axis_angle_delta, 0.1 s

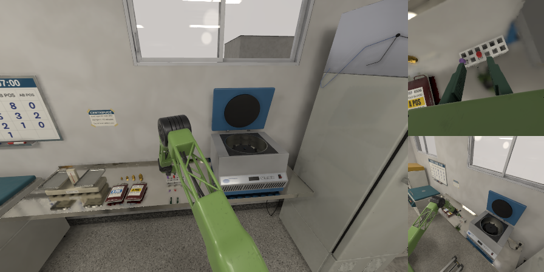R 1062 240 135, 56 -12 -82, -21 -98 0, 44. Base. Camera 31 176 951, 89 -18 -43, -20 -98 0

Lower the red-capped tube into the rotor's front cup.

position: 0.2 0.1 -0.4; rotation: 0.35 -0.89 -0.30 0.2
base: 0.0 0.0 0.0
